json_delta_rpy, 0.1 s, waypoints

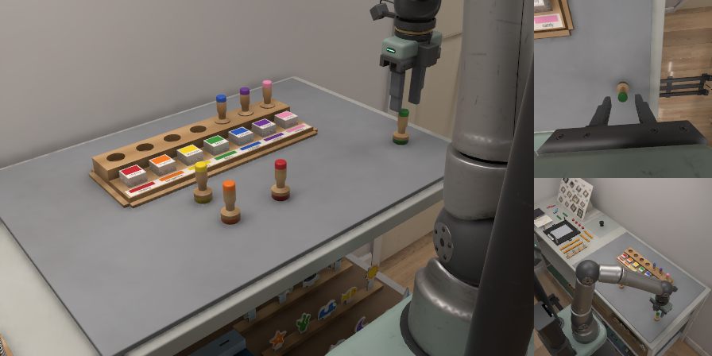R 364 -255 954, 0 0 -100, 0 -100 0, 42. Camera -229 556 1371, 67 -54 -51, -64 -77 -1

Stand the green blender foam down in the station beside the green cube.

{"arm": {"position": {"x": -0.2, "y": 0.1, "z": -28.0}, "rotation": {"roll": -0.1, "pitch": 0.1, "yaw": -0.4}}}
